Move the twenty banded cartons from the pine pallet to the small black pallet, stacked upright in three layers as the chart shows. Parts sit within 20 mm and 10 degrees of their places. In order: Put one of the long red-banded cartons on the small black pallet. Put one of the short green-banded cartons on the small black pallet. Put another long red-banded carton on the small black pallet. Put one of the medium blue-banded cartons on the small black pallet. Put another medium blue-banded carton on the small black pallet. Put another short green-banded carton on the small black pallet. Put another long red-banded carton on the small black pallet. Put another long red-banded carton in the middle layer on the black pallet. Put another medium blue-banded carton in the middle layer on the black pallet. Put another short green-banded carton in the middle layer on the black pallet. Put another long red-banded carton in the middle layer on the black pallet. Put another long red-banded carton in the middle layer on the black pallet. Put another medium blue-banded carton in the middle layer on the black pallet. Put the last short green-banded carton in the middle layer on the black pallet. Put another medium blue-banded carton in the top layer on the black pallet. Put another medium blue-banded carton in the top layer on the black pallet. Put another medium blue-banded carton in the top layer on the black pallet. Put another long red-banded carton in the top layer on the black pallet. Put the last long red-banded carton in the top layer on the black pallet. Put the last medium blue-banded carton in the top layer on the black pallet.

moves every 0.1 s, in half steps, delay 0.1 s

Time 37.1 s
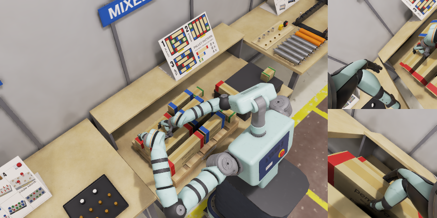C553 R467864481485598485430500572051t513509605i517573605m503573605e559825501 L455794419500600500567500426081t513510603i518411604m503410605e486783337

R503460499
R504428500e492464507
R506404501e489452508
R510402507e495456511
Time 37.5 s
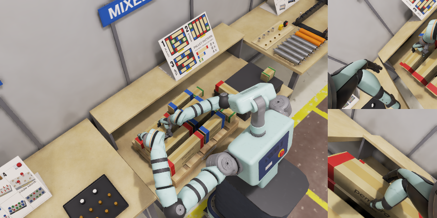C553 R466854481485598485430500572051t512509605i518572606m503573605e557819502 L454794419500600500567500426081t513510603i518411604m503410605e486783337

R522416515e502466519
R546442538e524488547
R569466559e545506571
R584482570e560516578
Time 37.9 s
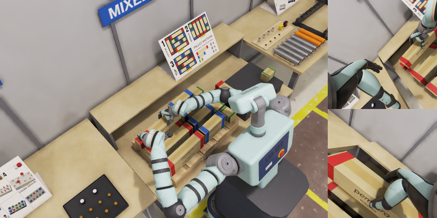C553 R473839486485598486430500572051t513509605i519572606m503573605e563816513 L454794419500600500567500426081t513510603i518411604m503410605e486783337

R587492572500502500500e568520576
R588498570e573520569
R589500568e578516563
R592500567
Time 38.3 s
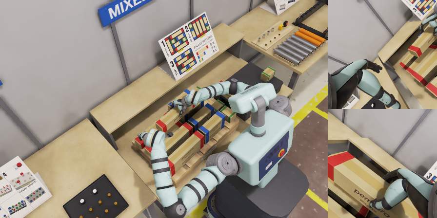C553 R492838502484598486431499572051t513508605i519572606m503573605e580820528 L455794419500600500567500426081t513510603i518411604m503410605e486783337

R593500565
R594500566
R595500565499502497500
R594500562
